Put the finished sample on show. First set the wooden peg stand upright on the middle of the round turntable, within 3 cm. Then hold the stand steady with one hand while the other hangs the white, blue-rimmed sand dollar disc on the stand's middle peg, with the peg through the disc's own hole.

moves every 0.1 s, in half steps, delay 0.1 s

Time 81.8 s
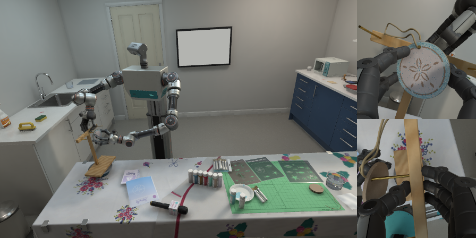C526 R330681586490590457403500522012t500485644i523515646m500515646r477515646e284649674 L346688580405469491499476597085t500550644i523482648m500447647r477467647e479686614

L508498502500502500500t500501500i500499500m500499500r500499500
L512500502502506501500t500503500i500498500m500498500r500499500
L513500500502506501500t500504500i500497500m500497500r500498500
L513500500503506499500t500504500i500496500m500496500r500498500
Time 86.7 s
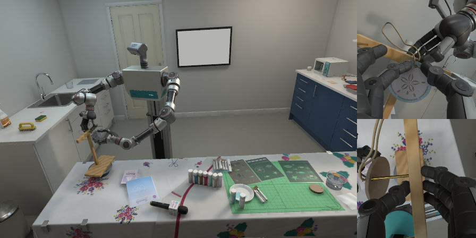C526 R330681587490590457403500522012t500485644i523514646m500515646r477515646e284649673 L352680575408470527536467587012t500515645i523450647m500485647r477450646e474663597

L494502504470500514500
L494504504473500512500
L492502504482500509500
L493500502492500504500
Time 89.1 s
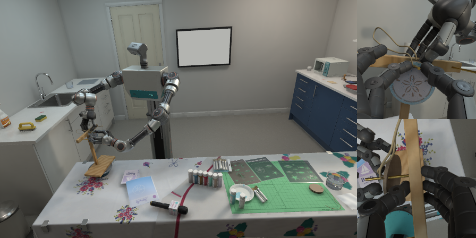C526 R330681587490590457403500522012t500485644i523514646m500515646r477515646e284649673 L345681578412468534538493592012t500515644i523450647m500486647r477450646e461666602

hold
hold
L500500500t500503501i500505501m500496500r500505501
L507498498t500522500i500517500m500479499r500517500
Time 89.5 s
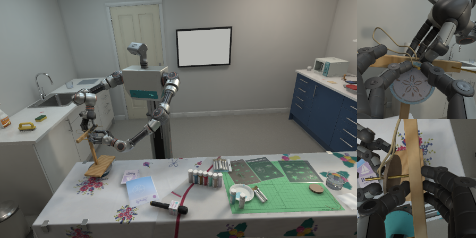C526 R330681587490590457403500522012t500485644i523514646m500515646r477515646e284649673 L345681578412468534538493592012t500515644i523450647m500486647r477450646e461666602

L514498496t500532499i500511500m500476498r500511500
L518496495t500529500i500501500m500475499r500501500
L522496497t500522500i500489500m500479500r500490500
L529496495t500516500i500485500m500483501r500486500
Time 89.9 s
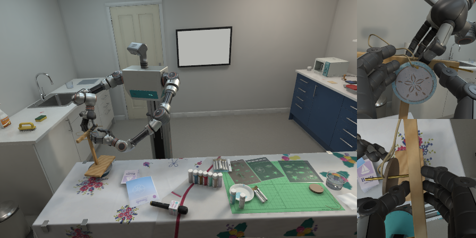C526 R330681587490590457402500522012t500485644i523514646m500515646r477515646e284649673 L347681578412468534538493592057t500539645i523462647m500464646r477461647e464666600

L537496491t500510500m500489500
L550494487e549486484
L563492487
L569490487
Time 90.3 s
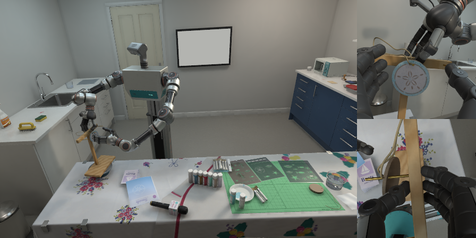C526 R330681587490590457403500522012t500485644i523514646m500515645r477515646e284649673 L355680576412468534538493592088t500553645i523448647m500448647r477448647e473664598

L570490485
L561490486
L549492491
L527496494
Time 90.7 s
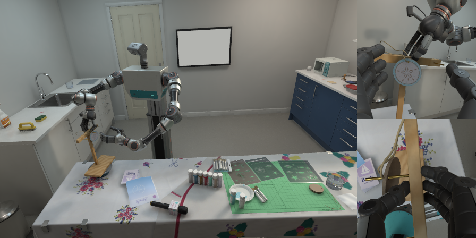C526 R330681587490590457402500522012t500485644i523514646m500515645r477515646e284649673 L369678573412468534538493592089t500554645i523447647m500447647r477448647e487661596

hold
hold
hold
hold
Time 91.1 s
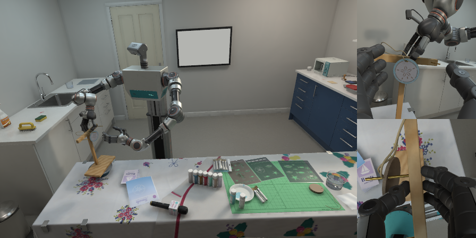C526 R330681587490590457403500522012t500485644i523514646m500515645r477515646e284649673 L374677572412468534538493592090t500554645i523447647m500447647r477448647e489661595

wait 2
R500500500t500513495i500490496m500490496r500491497
R503500499t500505499i500496499m500496499r500497499
Rt500499500i500501500m500501500r500501500
R503500499t500499500r500501500
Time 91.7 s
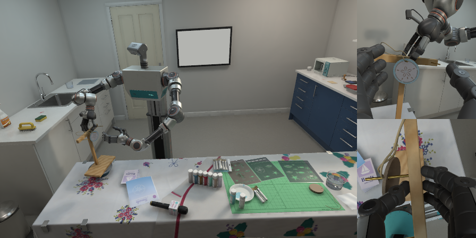C526 R330681586490590457402500522013t500484645i523514646m500515646r477515646e284649673 L373677572412468534538493592090t500554645i523447647m500447647r477448647e489661595

R503500499t500499500i500502500m500502500r500502500 L500500500
R503498499t500499499i500503500m500503500r500502500
R500496500t500494499i500507500m500506500r500505500
R499492502t500490499i500509500m500508500r500509500
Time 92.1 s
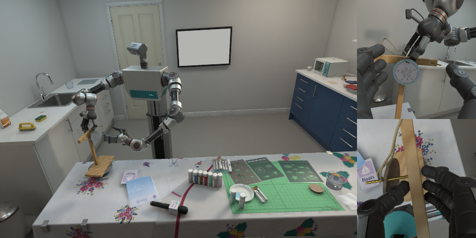C526 R331681586490590457403500522017t500482645i523516646m500517646r477518646e285649673 L373677572412468534538493592090t500554645i523447647m500447647r477448647e489661595

R501474504t500491500r500507500
R503452509
R505434523t500498501m500502501
R507426536
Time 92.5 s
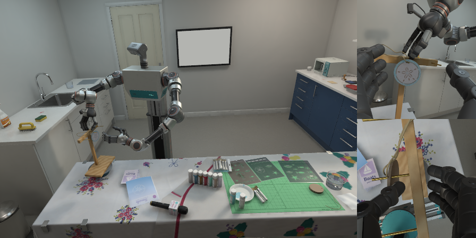C526 R331675587490590457403500522034t500473644i523525646m500524646r477526646e284646672 L373677572412468534538493592090t500554645i523447647m500447647r477448647e489661595

R511424544i500501500
R511424545m500501500
R509434538e492462499
R507450530e491460501
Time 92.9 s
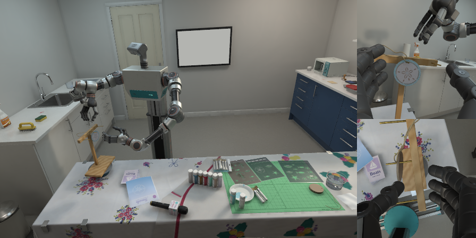C526 R333659596490590457403500522035t500473645i523526646m500526647r477526646e282639672 L373677572412468534538493592090t500554645i523447647m500447647r477448647e489661595

R505474518e492470504
hold
hold
R499500497
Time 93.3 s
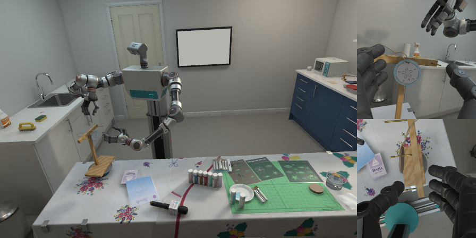C526 R334652600490590457403500522036t500473645i523526646m500526647r477526646e281633673 L373677572412468534538493592090t500554645i523447647m500447647r477448647e489660595

hold
R500500500
hold
hold
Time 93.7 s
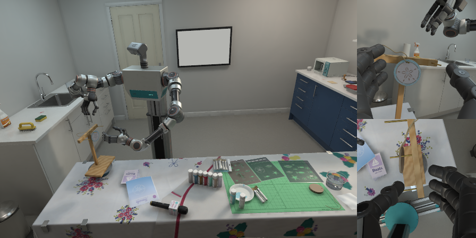C526 R334652600490590457403500522036t500473645i523526646m500526647r477526646e281633673 L373677572412468534538493592090t500554645i523447647m500447647r477448647e489661595

hold
hold
hold
hold
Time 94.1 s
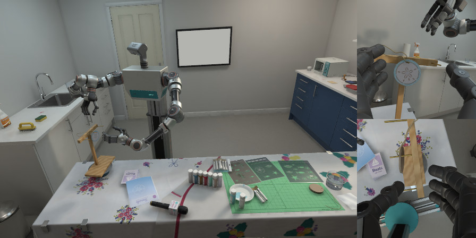C526 R334652600490590457403500522036t500473645i523526646m500526647r477526646e281633673 L373677572412468534538493592090t500554645i523447647m500447647r477448647e489661595

hold
hold
hold
hold
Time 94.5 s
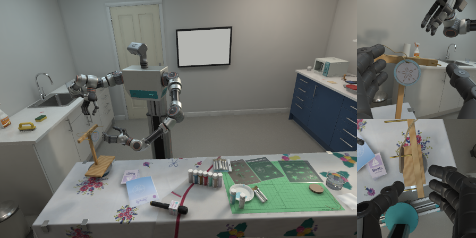C526 R334652600490590457403500522036t500473645i523526646m500526647r477526646e281633673 L373677572412468534538493592090t500554645i523447647m500447647r477448647e489661595

done
